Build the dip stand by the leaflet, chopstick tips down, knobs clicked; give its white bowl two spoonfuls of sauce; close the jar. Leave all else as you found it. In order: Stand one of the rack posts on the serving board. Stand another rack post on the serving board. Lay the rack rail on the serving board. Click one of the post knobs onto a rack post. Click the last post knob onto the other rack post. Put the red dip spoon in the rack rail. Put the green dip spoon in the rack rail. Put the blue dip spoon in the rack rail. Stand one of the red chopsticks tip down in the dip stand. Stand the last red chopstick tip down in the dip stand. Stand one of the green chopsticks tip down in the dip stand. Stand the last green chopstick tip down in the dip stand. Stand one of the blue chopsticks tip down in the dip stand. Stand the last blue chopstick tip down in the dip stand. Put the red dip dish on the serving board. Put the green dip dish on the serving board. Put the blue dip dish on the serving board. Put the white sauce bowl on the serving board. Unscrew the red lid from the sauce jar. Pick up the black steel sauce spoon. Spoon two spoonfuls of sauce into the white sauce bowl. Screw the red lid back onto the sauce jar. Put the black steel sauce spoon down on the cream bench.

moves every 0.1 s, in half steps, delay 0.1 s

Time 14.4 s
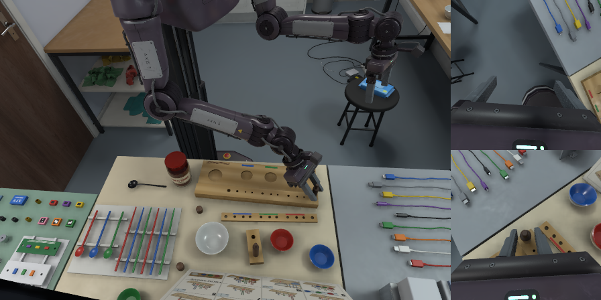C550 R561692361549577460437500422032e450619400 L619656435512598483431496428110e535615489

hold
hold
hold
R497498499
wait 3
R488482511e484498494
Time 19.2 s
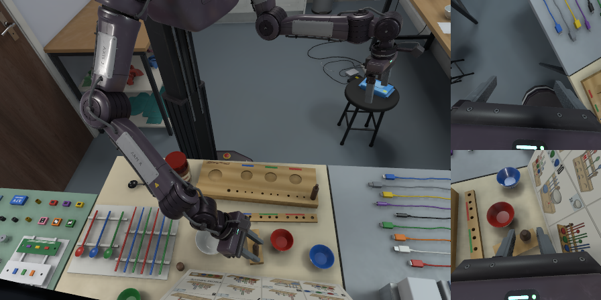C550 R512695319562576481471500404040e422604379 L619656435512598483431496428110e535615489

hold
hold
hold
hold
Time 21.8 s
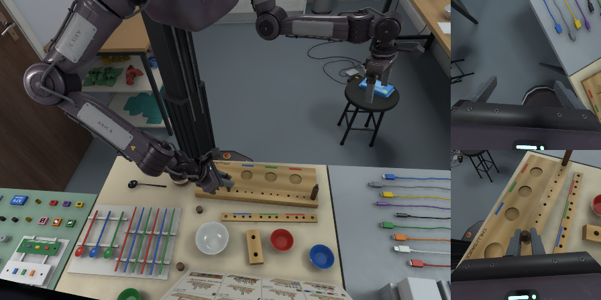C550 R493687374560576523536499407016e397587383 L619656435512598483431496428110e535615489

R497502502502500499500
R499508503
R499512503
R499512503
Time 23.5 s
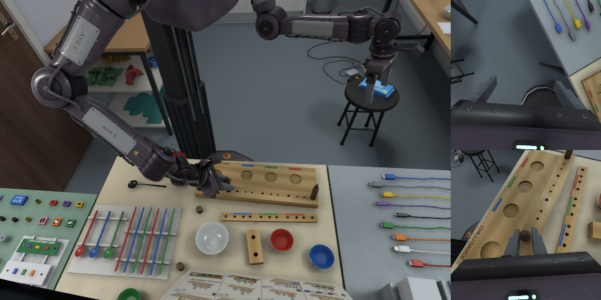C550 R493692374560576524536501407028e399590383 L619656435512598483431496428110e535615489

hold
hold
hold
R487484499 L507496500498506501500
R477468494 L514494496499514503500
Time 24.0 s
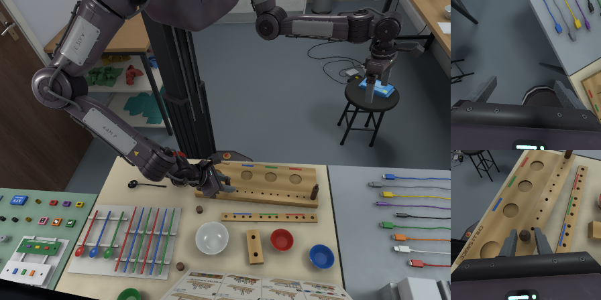C550 R492692374560576524536501407032e399590383 L619656435512598483431496428110e535615489

R473454489498500501500 L522490490499524506500
R480442487498502504523 L527486487499530506500
R499428484498506511500 L527486482496532505500
R519422482498510518500 L520490480494534506500
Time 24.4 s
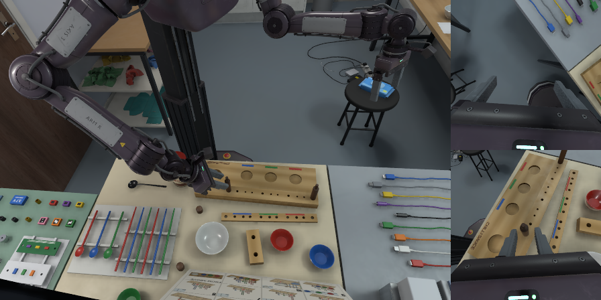C550 R487681371558578522534501406032e394581381 L624654432505598481418493443110e541611484

R533438478497514524500 L512494475494534506500
R540462473496516527500 L505496471494534506500
R542482470495516529500 L495498467493534504500
R541496468495518529500 L486500464492534506500
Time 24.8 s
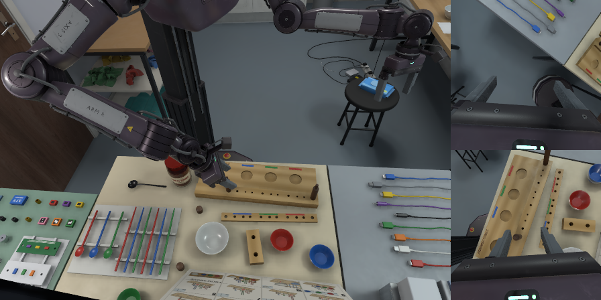C550 R495670365545588514524504403055e396578375 L627653425494597477407486467110e548605478

R538500467494518530500 L475504462489534505500
R537500473495518532500 L468508459489534505500
R540502473495516529500 L458512456489534505500
R542508472495516529500e609546473 L453514454487532506500
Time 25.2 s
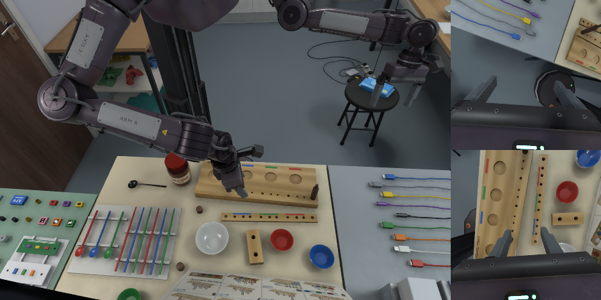C550 R504670358524597506509504400055e412588367 L621655415484595473402481493110e550601473

R540530473495516529500e613526468 L446516452486532504500
R537556476495514525500e609514473 L446516454485532503500
R527570482496512519500e588512487 L445516457483532504500
R517572489497508514500 L444516463483532504500
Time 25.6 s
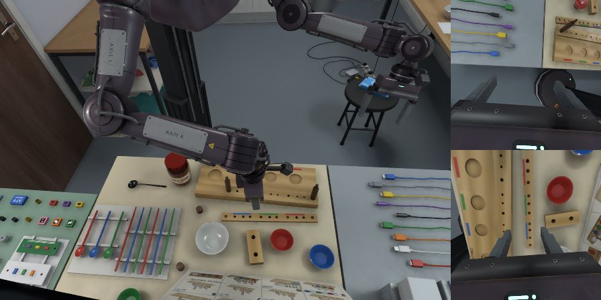C550 R512680352505600502497502400055e434594361 L610659404473591468404479520110e548599469

R508556497497504507500 L444514470483532504500
R501538502 L445514474482530502500
R498516501 L447512478481530503500
R499504503 L445514482481530503500
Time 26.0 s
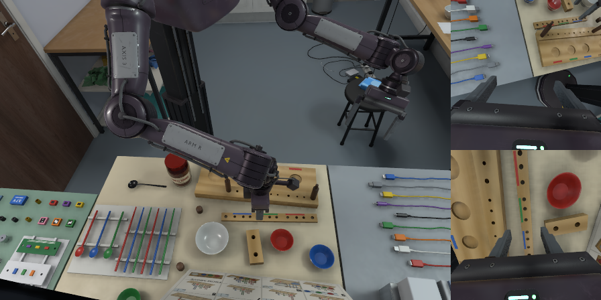C550 R514691350500600500494500400055e443598363 L598663397463586464413481545110e547598467

L448514487479530502500
L448516491478528503500
L450512497478528503500
L450512500478528503500
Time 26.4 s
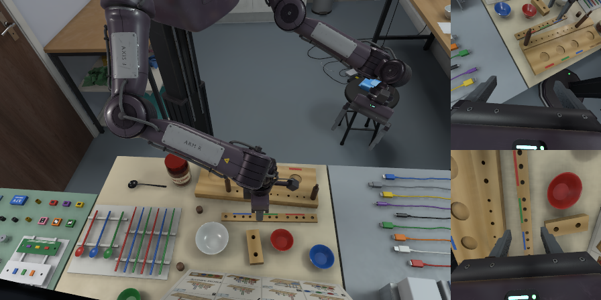C550 R514692350500600500494500400055e444598363 L587666393453579461425488566110e545598466

L452512500479526502500
L457510500482522502500
L466506503487518502500
L479502504491512501500
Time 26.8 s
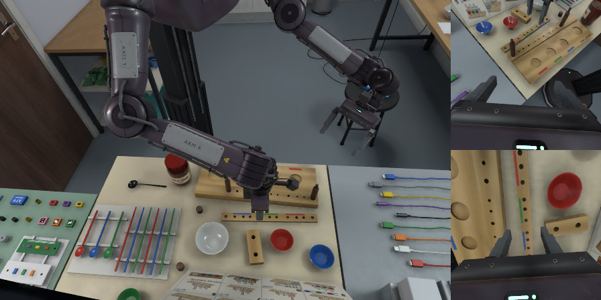C550 R514692350500600500494500400055e443598363 L577669393444572460439498580110e545599466

L491500504
L495498503498500501500
hold
hold
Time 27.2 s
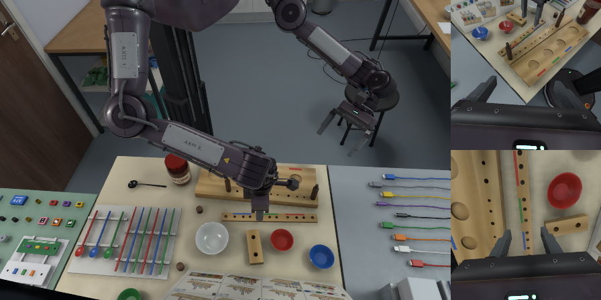C550 R514692350500600500494500400055e443598363 L575670393442571459442500582110e545599466

hold
hold
L500496507
hold
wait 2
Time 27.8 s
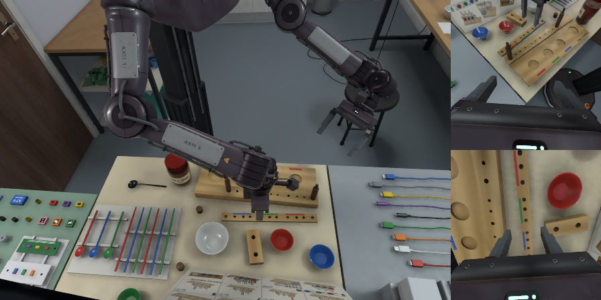C550 R514692350500600500494500400055e444598363 L576670393442571459442500582110e545599467

R498518501
R498540501
R499552503
R499554503
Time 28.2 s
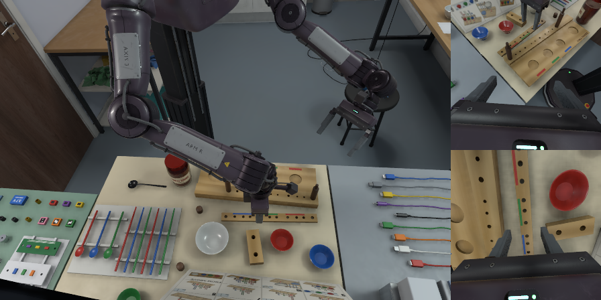C550 R514698350500600500494500400055e445599364 L576670393442571459442500582110e545599467

R499542503
R498526501
R499512503
hold
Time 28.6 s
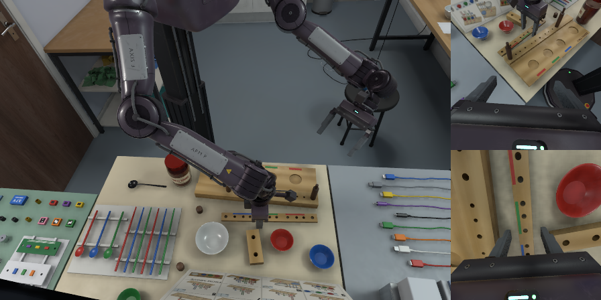C550 R514706350500600500494500400055e448601366 L576670393442571459442500582110e545599467

hold
R498496501498500501460
hold
hold
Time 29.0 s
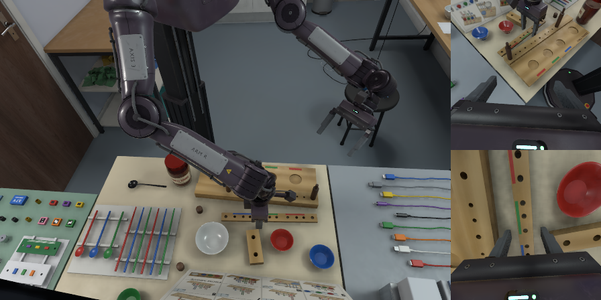C550 R514706350499600500494500400055e448601366 L576670393442571459442500582110e545599467

hold
R499498503
hold
hold
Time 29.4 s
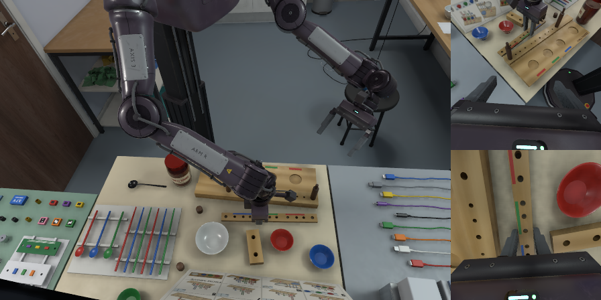C550 R514706350499600500495500400027e448601366 L576670393442571459442500582110e545599467

hold
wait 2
R499478503
R499452503
R499428506
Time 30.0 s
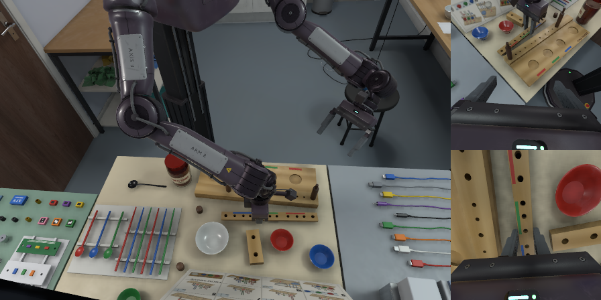C550 R514705350500600500495500400027e447601366 L576670393442571459442500582110e545599467

R500410507502502499500
R499398510
R499392510e496466469
R501390509e505450456
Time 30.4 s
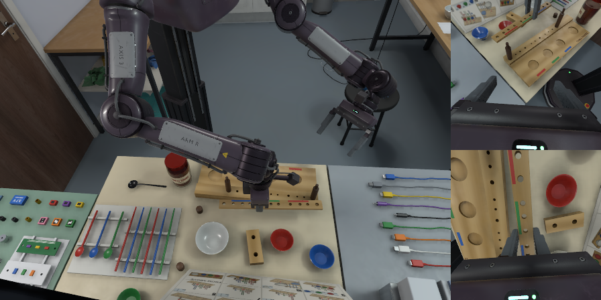C550 R514683351501600500494500400027e442597362 L576670393442571459442500582110e545599467

R503390512500502500500e511432447
R505398526500504500500e517414443
R503416541501506502500e523412448
R504464564501510502500e532442469
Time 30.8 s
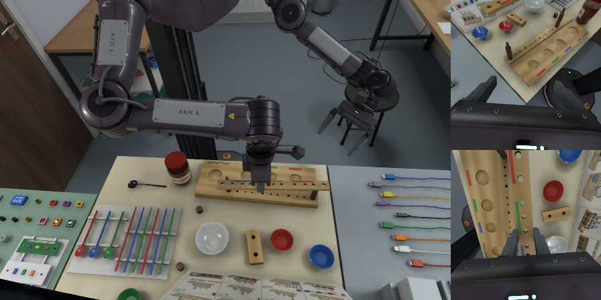C550 R515661355501600499492499400027e442582351 L576670393442571459442500582110e545599467

R507516579501512502500e538480489
R508556562501508502500e538500499
R505574533500504500500e528514506
R502568513e516520509
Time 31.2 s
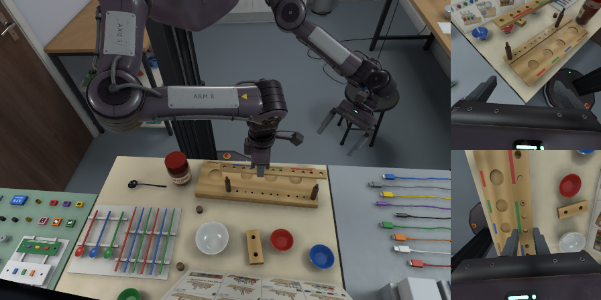C550 R516667368499600500485500401027e449575348 L576670393442571459442500582110e545599467

R499550506
R497530502
R499516503
R501508504
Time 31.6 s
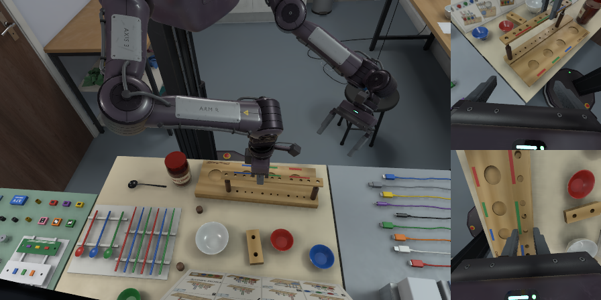C550 R516677369500600500485500401027e451579349 L576670393442571459442500582110e545599467

hold
hold
hold
R498498501
R498500501500502500500
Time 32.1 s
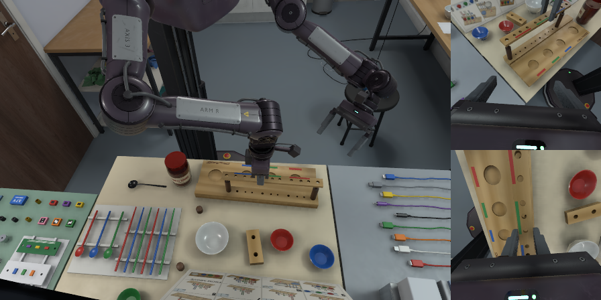C550 R517678369500600500485500401027e451579350 L576670393442571459442500582110e545599467

R498508501
R499514503
R499516503
R499518503500500500500
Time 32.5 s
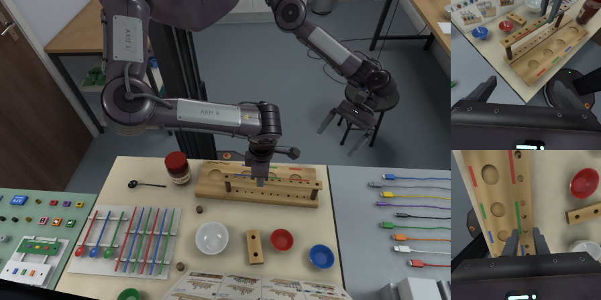C550 R516680369500600500484500401027e451580350 L576670393442571459442500582110e545599467

R499518503
R499516503
hold
hold
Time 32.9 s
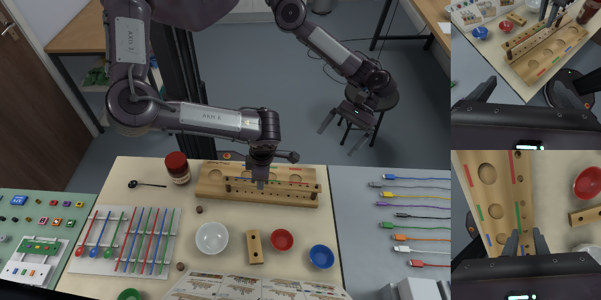C550 R517684369500600500484500401027e452582351 L576670393442571459442500582110e545599467

hold
R499502503500500500515
hold
hold
hold
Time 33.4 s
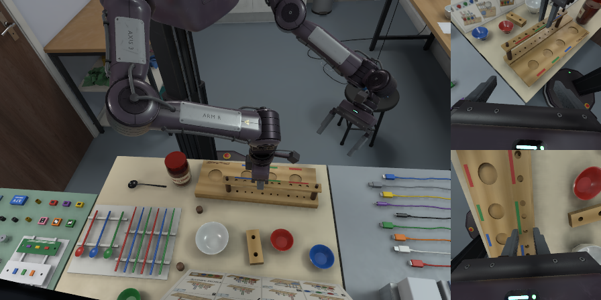C550 R517684369500600500484500401034e452582351 L575670393442571459442500582110e545599467

R498498501
hold
hold
hold
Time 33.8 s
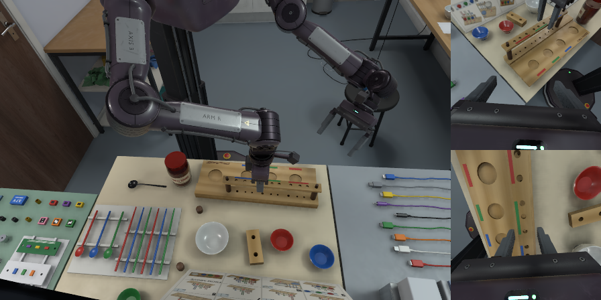C550 R517684369500600500484500401042e452582351 L576670393442571459442500582110e545599467

R499478503
R497460502
R477450498500496500500
R452450493500494500500
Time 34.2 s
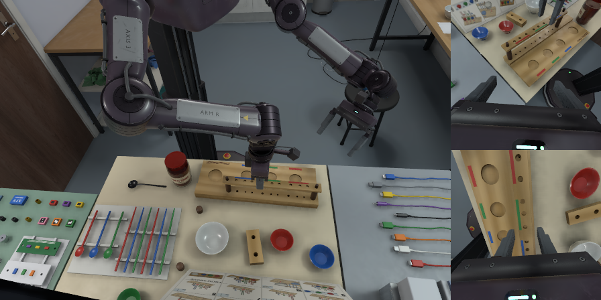C550 R516679369500600500485500401042e451580350 L576670393442571459442500582110e545599467

R428458490500492500500
R410472488500490500500
R401490484500488500500
R402506483500488500500
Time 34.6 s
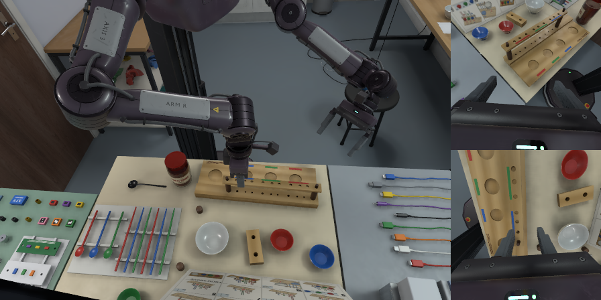C550 R499671365500600500491500400042e436572347 L575670393442571459442500582110e545599467

R405520484500490500500
R408532484500490500500
R412544486502490499500
R418554489500490500500
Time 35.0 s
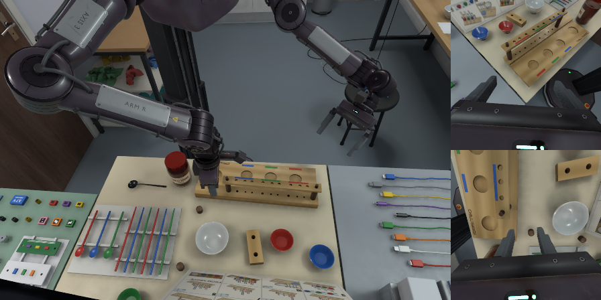C550 R478677361500600500500500400042e421563349 L576670393442571459442500582110e545599467

R434560491500492500500
R451560492500494500500
R473548496
R491534501
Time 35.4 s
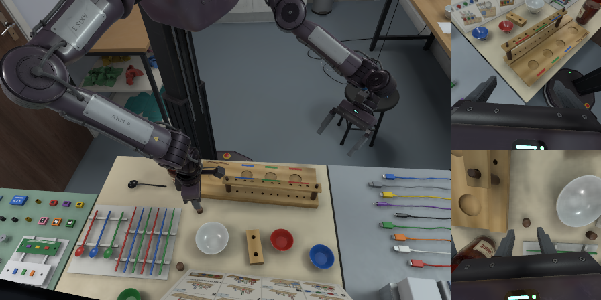C550 R465690359500600501505501400042e417562351 L575670393442571459442500582110e546599467

R498516504
R501504504
hold
hold
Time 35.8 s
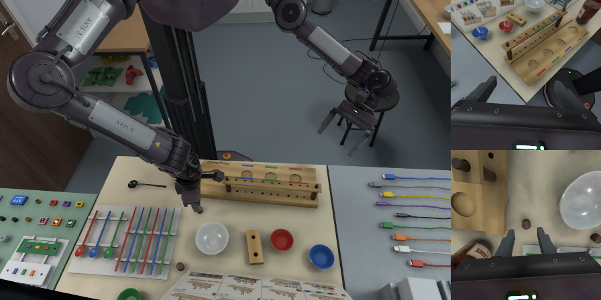C550 R465694359500600501505501400042e418565351 L576670393442571459442500582110e546599467

R498514501499500498500
R498534501
R498544501e525530498
R501544502
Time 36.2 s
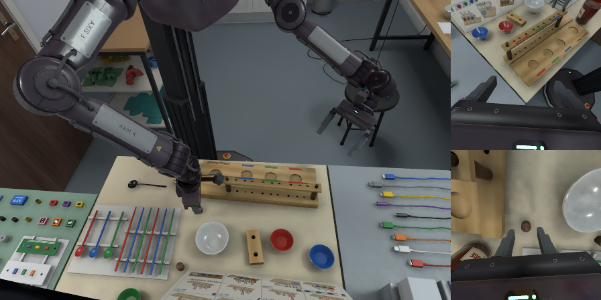C550 R465699359500600500505500400042e419567351 L576670393442571459442500582110e546599467

R501534502
R498524504
hold
R499502503
